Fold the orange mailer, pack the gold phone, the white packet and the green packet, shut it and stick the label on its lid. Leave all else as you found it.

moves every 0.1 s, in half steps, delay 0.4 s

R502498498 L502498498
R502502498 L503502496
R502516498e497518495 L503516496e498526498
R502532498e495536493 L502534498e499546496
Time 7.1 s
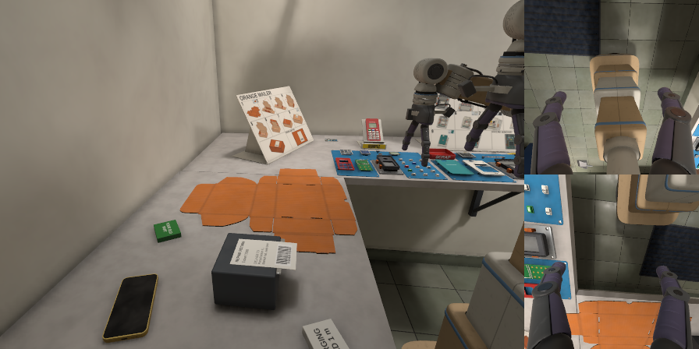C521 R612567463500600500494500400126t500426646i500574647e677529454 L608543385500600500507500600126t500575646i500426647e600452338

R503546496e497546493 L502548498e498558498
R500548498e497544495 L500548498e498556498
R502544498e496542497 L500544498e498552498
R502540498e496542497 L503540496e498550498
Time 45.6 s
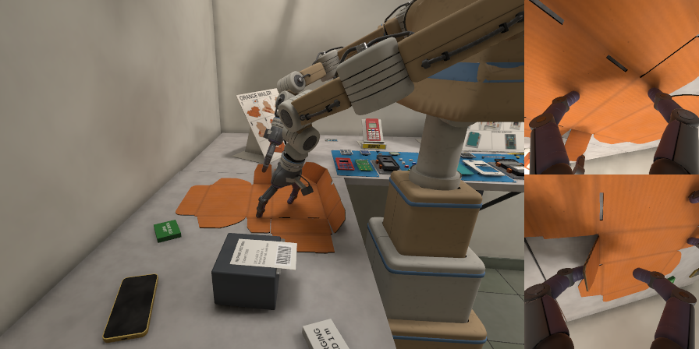C521 R498586477465588468502466406057t500462636i500537637e560507539 L507596433478594527424500436098t500560646i500446646e543506369

R501518462
R500526465t500502499
R499532471t500503498
R500530478t500503498
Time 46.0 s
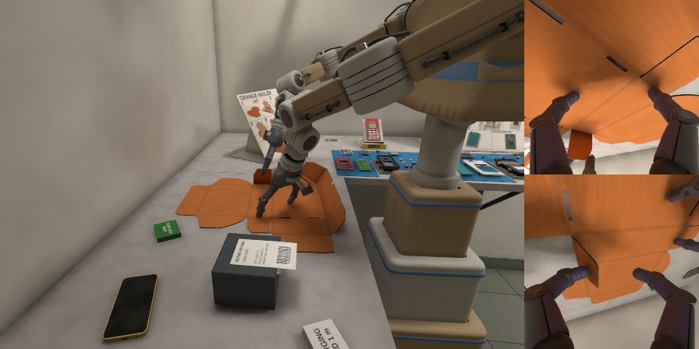C521 R498586468465588468502466406058t500462636i500537637e557507532 L507596433478594527424500436098t500560646i500446646e543506369

R503518486t500502498
R505502495t500499502i500506508 L509516496
R511482504504494499500t500485510i500518509 L507492497
R519464510511488498500t500478512i500517508 L504466499498496498500t500490500i500505501
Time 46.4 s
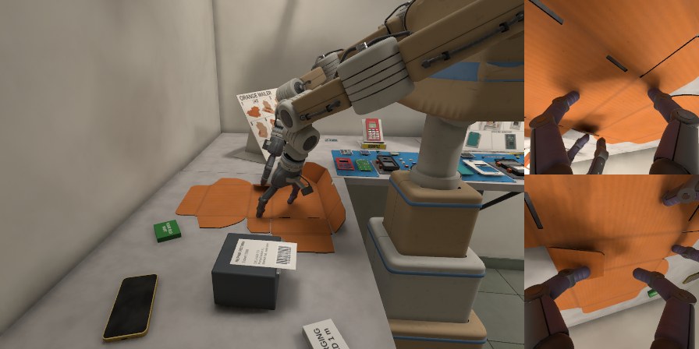C521 R498592461465588468503467406055t500464635i500537637e556510523 L507596433478594527424500436098t500560646i500446646e543506369

R531452510514480499500i500514503 L494462491502484498500t500480500i500522500
R539446509517474497500t500487503 L488478475502472498500t500470498i500540496
R542458506519470497500 L486490469504464499500t500502500i500502500
R541476500518468499500t500498500 L484494468504464499500t500503497i500498493
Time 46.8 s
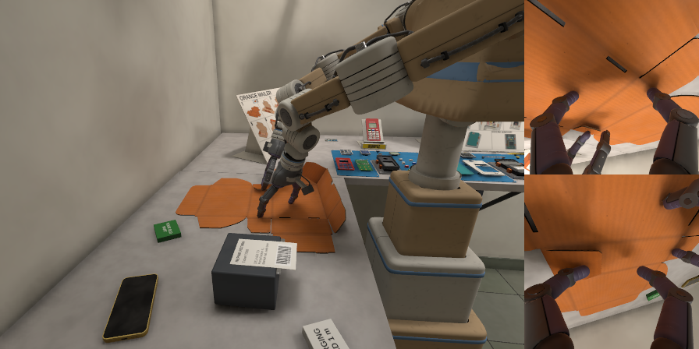C521 R499591461467589469505469405073t500458641i500548645e556510522 L508595433478594526424501435097t500558646i500444647e542505369

R538490495516466499500t500501500 L484494466507466497500t500506495
R536496493514466499500 L486494469507466497500t500495492i500499493
R539502489514468499500 L486494467505464497500t500491496i500506498
R537504489514468499500t500501500 L486494469504466499500t500483497i500522494
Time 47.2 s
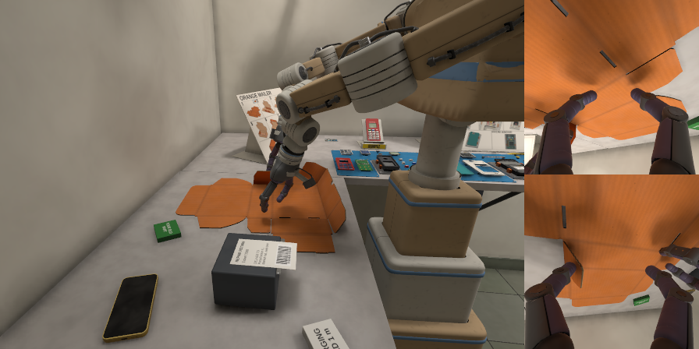C521 R507583462472593474523480405100t500440646i500557646e554504525 L505591428474594524439503421057t500541646i500467646e542504365

R525502495510478500500 L492496480504478499500t500499497i500500498
L497496493t500497501i500506498
L502496500500498500500t500509500i500488500
Lt500502501i500498499
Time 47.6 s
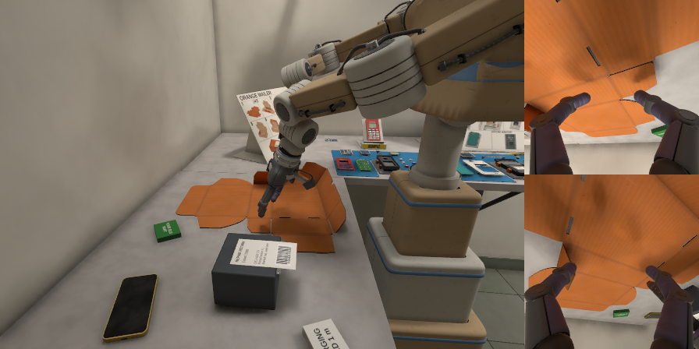C521 R514583461478595479546491412099t500441646i500557646e552502523 L501590421471593521461508408056t500537639i500465640e544505360

Lt500495498i500507497
Lt500501498i500496500
Li500494501
R506498501502498500500 L500496498500498500500
